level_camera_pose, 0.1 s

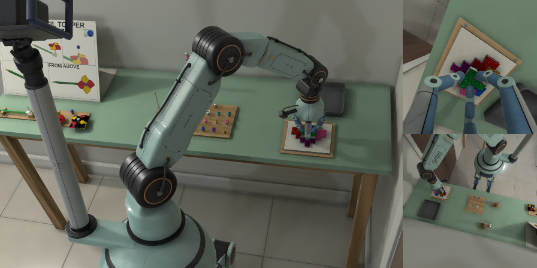R 202 1200 1084, 1 100 -2, 21 2 98, 23, tips 0 -20 147, 17 10 147, -16 9 146. Base. Camera 1239, -9 73 68, 99 12 0
R550800521501600498521502598023t500500500i500500500m500500500 B500500500

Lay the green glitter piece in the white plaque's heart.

R551800521501600498521501598022t500501500i501500499m500499500
